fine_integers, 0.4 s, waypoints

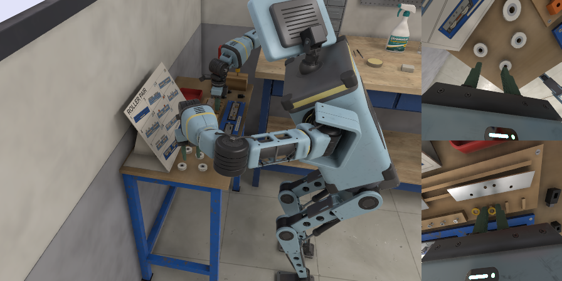R 510 -238 25, 1 1 -100, 0 -100 -1, 17. L 527 205 71, 0 0 -100, -87 -50 0, 44. Base. Camera 243 1217 951, 16 -78 -61, -98 -21 1
50962,-23790,2468,-31357,13,-130,1745,52654,20527,7099,-27160,15743,-10,4351,0,0,0

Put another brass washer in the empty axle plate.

50828,-23399,4505,-31351,11,8,1344,52606,20529,7157,-27160,15745,-12,4350,5,-16,0
